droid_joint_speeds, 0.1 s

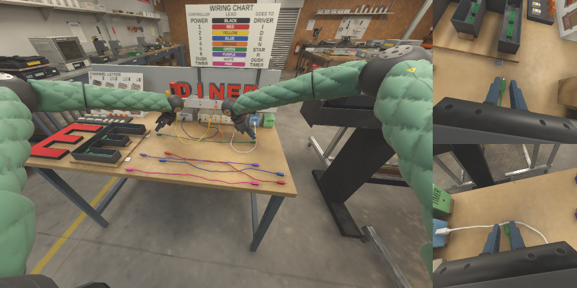R joints 107 16 -122 91 -90 100 -25, 819 -93 912, 4 -64 -76, -100 -6 0, 21. L joints 105 49 -119 98 -111 100 -45, 817 453 912, 3 64 -77, 100 -4 0, 21. Torso joints 601. Base. Head 8 38. Camera 151 16 1371, 77 11 -63, 14 -99 0

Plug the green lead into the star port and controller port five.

[0.00, 0.01, 0.00, 0.00, 0.00, 0.00, -0.01, 0.81, 0.00, -0.01, 0.01, 0.00, 0.01, 0.01, 0.00, 0.81, 0.000, 0.000, 0.000, 0.00, 0.00, 0.00]
